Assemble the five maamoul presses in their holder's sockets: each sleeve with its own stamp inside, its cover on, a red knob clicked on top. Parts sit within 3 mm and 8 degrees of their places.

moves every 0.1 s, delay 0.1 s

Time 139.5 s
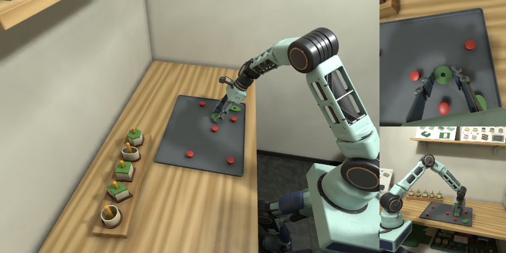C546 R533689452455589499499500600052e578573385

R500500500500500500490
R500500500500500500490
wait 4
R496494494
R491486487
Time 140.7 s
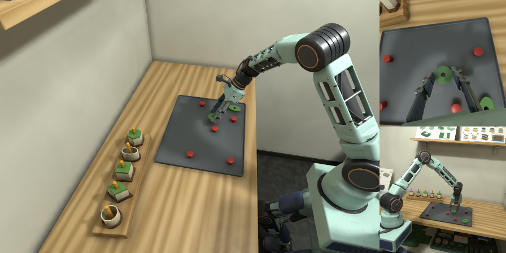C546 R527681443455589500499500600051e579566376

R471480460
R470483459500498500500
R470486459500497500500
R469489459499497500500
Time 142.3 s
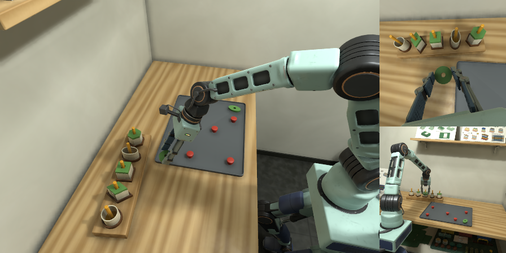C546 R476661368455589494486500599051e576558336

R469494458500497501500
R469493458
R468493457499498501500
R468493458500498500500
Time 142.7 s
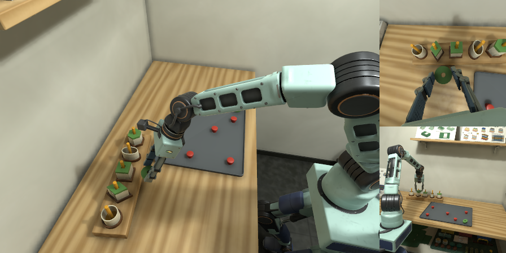C546 R463658349455589492482500598051e571562328

R468493459500498500500
R471494462500498501500
R477495469
R484497478
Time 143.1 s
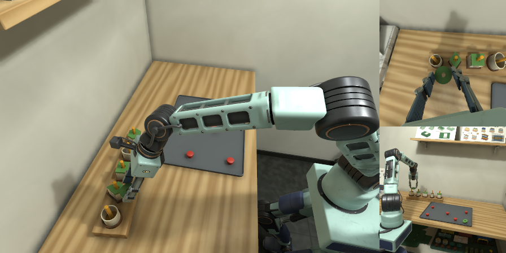C546 R450655330456589491480500598051e564569320

R491497488
R495499495
R498499498500499500500
hold
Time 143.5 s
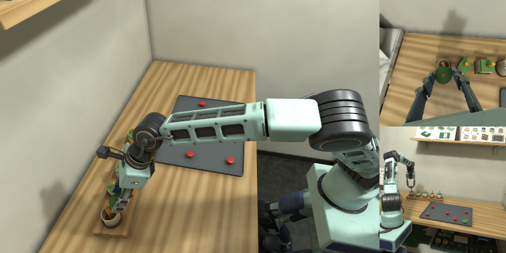C546 R446654324455589491479500598051e561572317

hold
hold
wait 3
R492501500
R484503500
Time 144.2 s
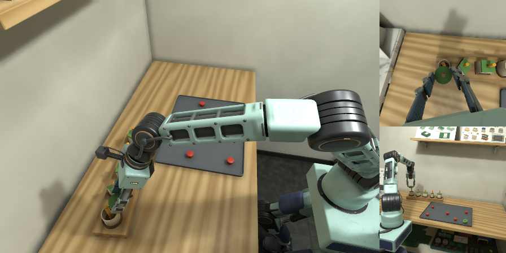C546 R445654324456589491478500598051e561572318

R479506500
R477506499
R483507499
R491508500
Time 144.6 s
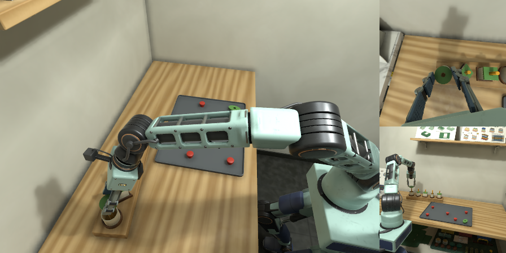C546 R437656323456589491478500598051e554580318

R497507500
R500509500
R500515500
R500520499
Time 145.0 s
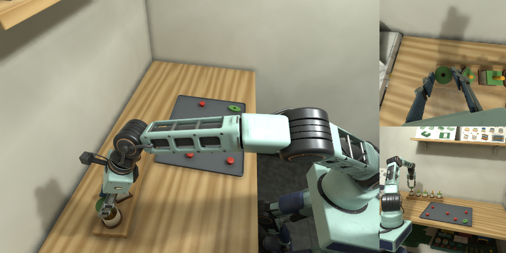C546 R435660323456589491478500598051e552583319

R500521500
R500519500
R501515500
R501511500
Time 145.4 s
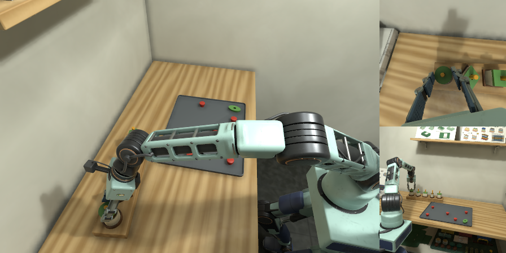C546 R435668323456589490478500598051e550585318

R500506500
R500504500
hold
hold
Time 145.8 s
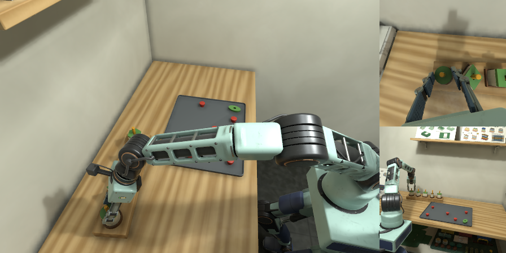C546 R435671323455589490478500598051e550586318

R500504500500500499516
hold
hold
hold
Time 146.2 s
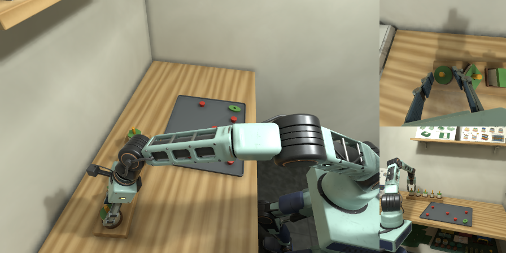C546 R435672323456589490478500598064e550586318

hold
hold
R508495502
R518490506500500500492
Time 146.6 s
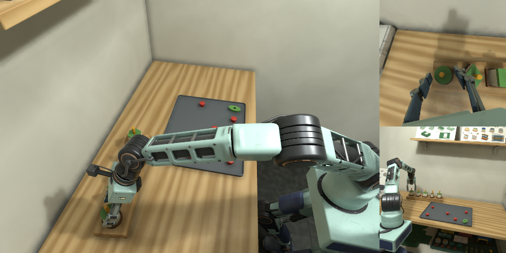C546 R435672323456589490478500598067e550586318

R531487516500501500500
R541489525500502500500
R544492532500503500500
R542495535500504499500
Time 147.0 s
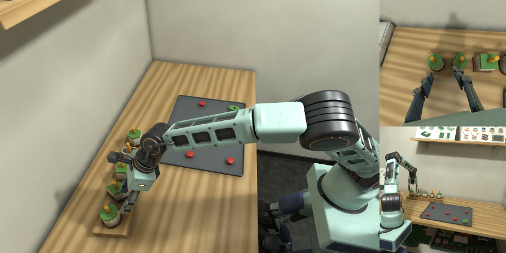C546 R449667332455589491480500598059e559574320

R539500539500504499500e523478518
R538502541500505499500e521481520
R537503542500506499500
R536503541500506499500
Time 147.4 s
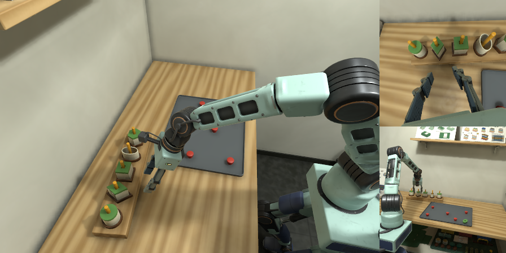C546 R466667350454589494488500599059e569563328

R536504542500506499500
R536505543500506499500
R535505542500506499500
R535504542501507499500
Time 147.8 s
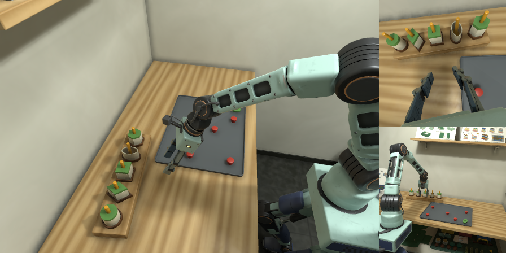C546 R480669369454589498496500600059e576558335

R536504542500507499500
R536504542500507499500
R536505543500507500500
R536505543500507500500
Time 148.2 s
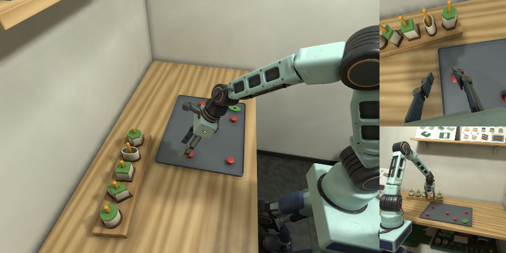C546 R495670388455589503507500600059e582555342

R535505542500507499500
R535504542500507499500
R536504543501507500500
R536504543500507500500
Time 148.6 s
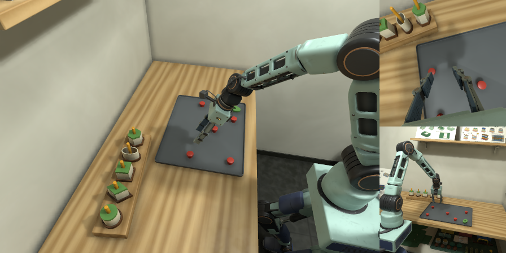C546 R510672407455589508517500599059e585554349

R535504541500507500500
R535505541500507499500
R536505543500507499500
R535505543500507500500
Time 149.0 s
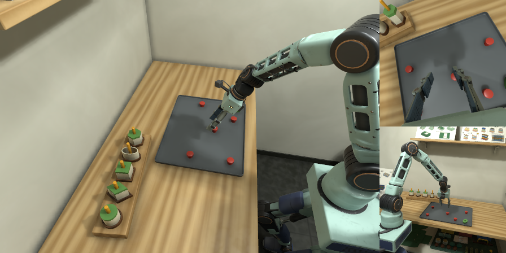C546 R525674426457589512527501596059e586555357

R535504542501506500500
R535504542501506500500
R535504542500506500500
R536504543500506500500
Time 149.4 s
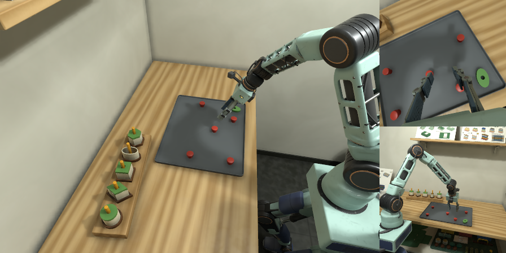C546 R540676445458589516536500593059e586558367

R534504541501505500500
R533504539501504500500
R527503532500503500500
R519502523500503500500
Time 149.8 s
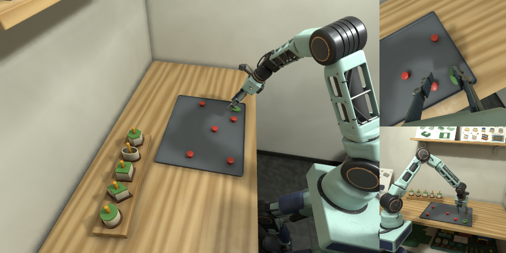C546 R554678463459589518542501591059e586563378

R511501513
R505501506
hold
R500500501
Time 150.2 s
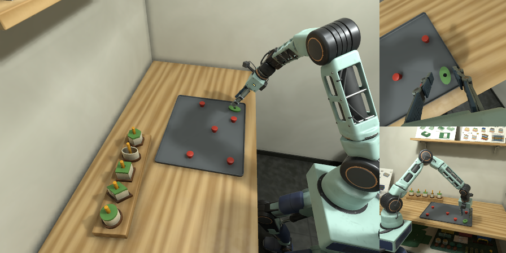C546 R558679469459589519544501590059e587566383

hold
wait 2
R500509500500500500492
R501518500
R501523500
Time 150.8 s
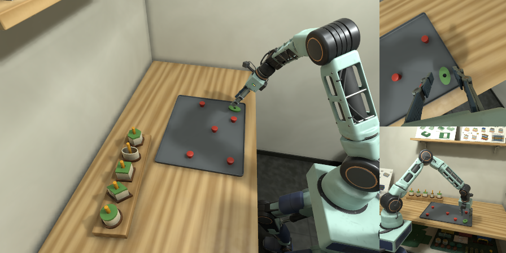C546 R558680469459589520544500590058e587567384

R500521500
R500515500
R500509500
R500503500501500500500
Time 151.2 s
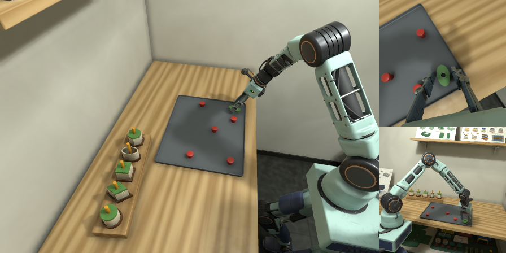C546 R558689469459589519544501590051e585570388

hold
hold
R500499500500500500460
R500500500500500500460
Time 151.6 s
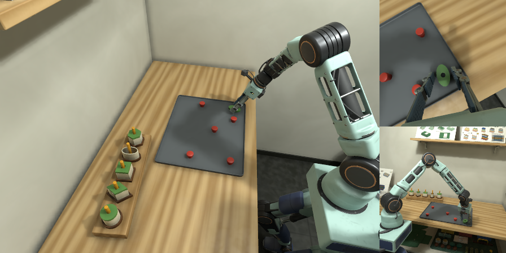C546 R558689469459589520544500590051e585570388

R500500500500500500460
R500500500500500500460
R500500500500500500490
R500500500500500500490
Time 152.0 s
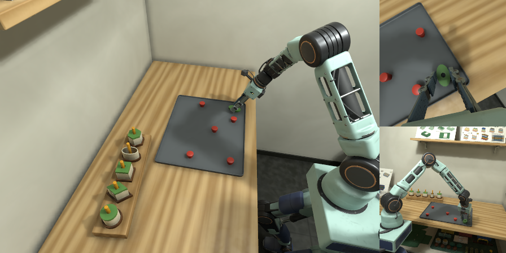C546 R558689469459589520544500590038e585570388

R500500500500500500490
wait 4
R495493496
R488486491
R476479483
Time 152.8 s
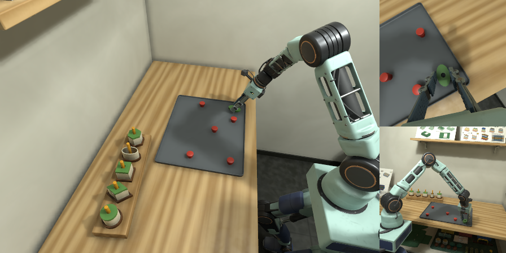C546 R557688468459589520544500590037e586570387

R466476476
R461476471500499499500
R460479470500497499500
R459484470499496500500
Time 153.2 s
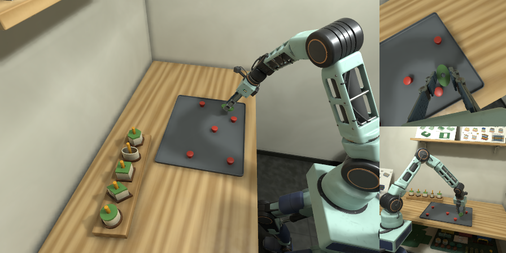C546 R544678458459589520543499590037e584563375

R458486470499496500500
R457487469500495500500
R457489469500495500500
R457490469499495501500
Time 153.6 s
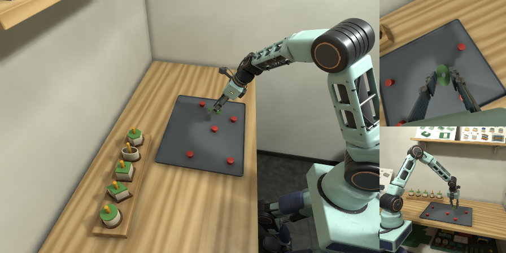C546 R527672444459589518538499593037e581560364

R456490469499494501500
R457490469500494501500
R457490469500494500500
R457490469500494500500
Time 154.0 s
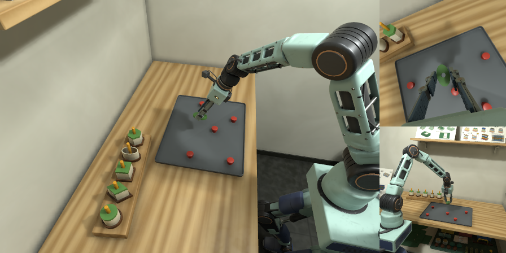C546 R508667429457589514530500595037e578559356

R457491469500494501500
R456491469500494501500
R456490468500494500500
R457490469500495500500
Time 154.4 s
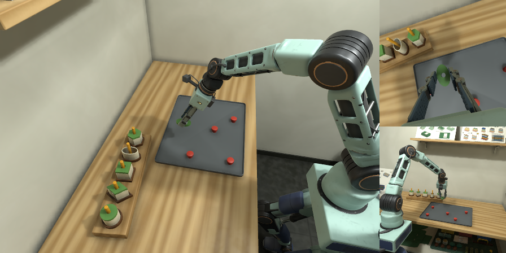C546 R490663415456589510521500598037e573561350

R458490469500495501500
R456490469500495501500
R457490469500495500500
R457490469500496501500
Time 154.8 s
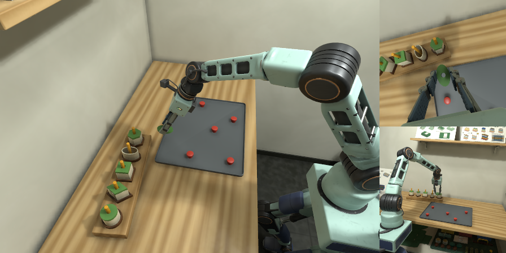C546 R472659400455589506514500599037e566565344

R461491473500496501500
R469493478
R477495484500498501500
R487497491
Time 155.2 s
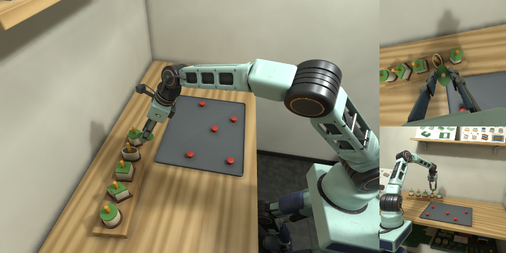C546 R456655388456590504508500600037e559572340

R494498496
hold
R499500499
hold
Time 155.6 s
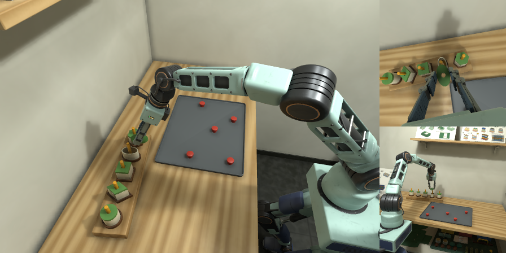C546 R452654385455589503507500600037e558573339

hold
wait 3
R492501502
R483502503500499499500
R476505503
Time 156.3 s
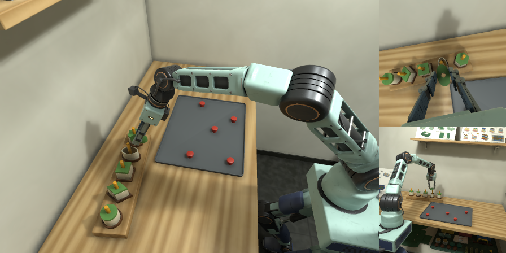C546 R451654385454589503507500600037e557574339

R474506503500499501500
R481506502
R488506501500499501500
R495507501
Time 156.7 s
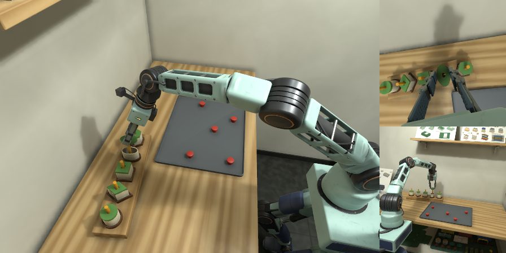C546 R441657386455589503506500600037e549583343

R499510501
R500515500
R500519499
R500521499
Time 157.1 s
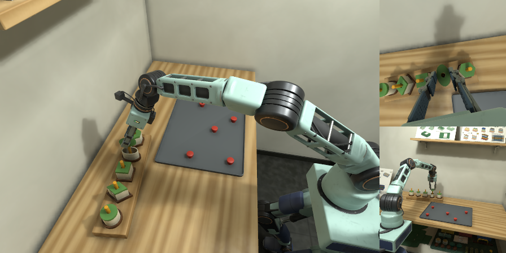C546 R440661386455589502505500600037e548586343

R500520500
R500516500
R500511501
R501506500
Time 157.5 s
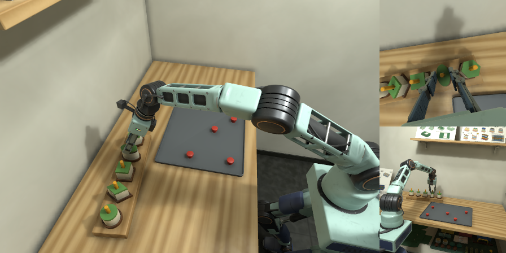C546 R439670386455589502505500600037e546588343

R501505500
hold
hold
R500502500500500499515
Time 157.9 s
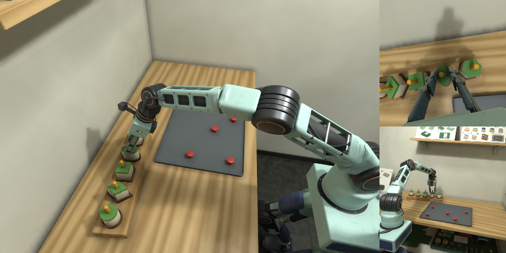C546 R440671386454589502505500600037e546588343

hold
hold
hold
hold
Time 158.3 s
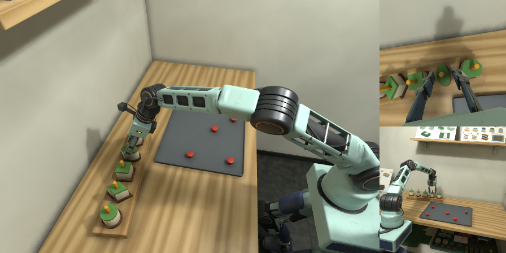C546 R440672386455589502505500600053e546589343

hold
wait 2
R507498499
R517495498
R531491498
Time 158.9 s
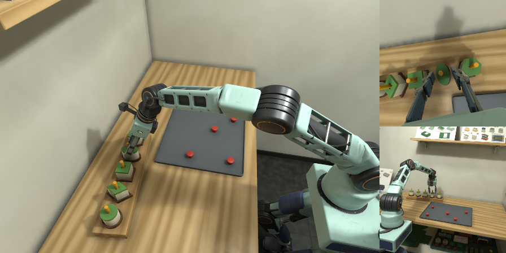C546 R442672386455589502505500600053e547588343

R543492499
R549496501
R550500502500499500500
R549505504500498499500e530472507
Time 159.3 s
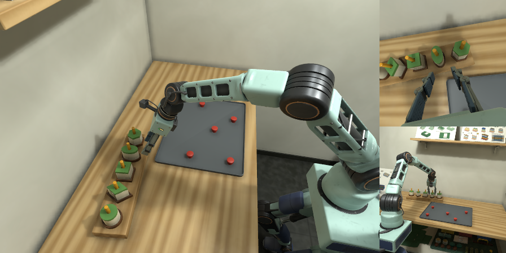C546 R460669386454589503505500600053e557573340

R551507506500498499500e529476510
R550510507499497499500
R548512506499497499500
R545513508500497499500
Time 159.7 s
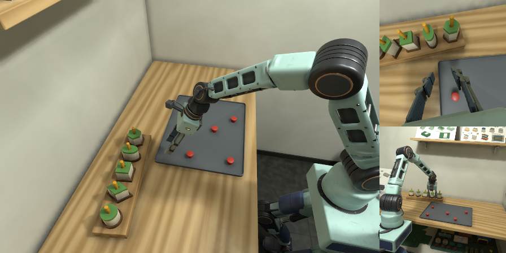C546 R481672390454589501502500600053e570562344

R540512507
R532510505500498499500
R522508504
R512505503
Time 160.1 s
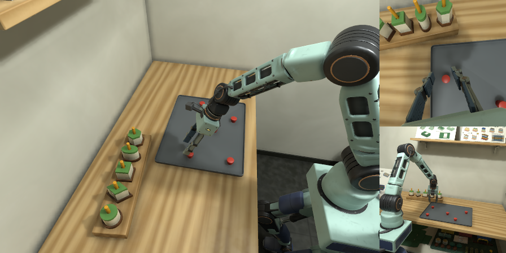C546 R497677393454589500499499600053e578557349

R506503502
hold
hold
hold
hold
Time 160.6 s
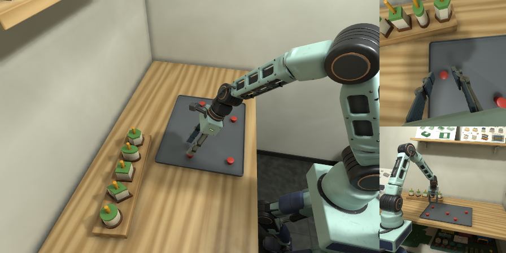C546 R499678394455589500498499600053e579557350

hold
R500509499499500500491
R500518499
R500523500
R500521499
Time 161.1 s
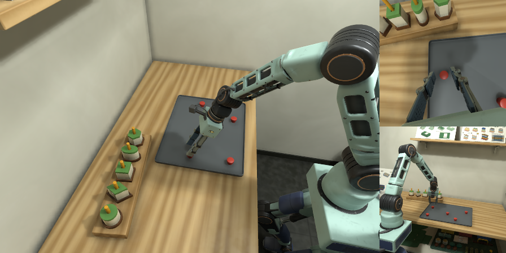C546 R499682394455589499498500600044e577558352

R500515499
R500508500
R500503500
hold
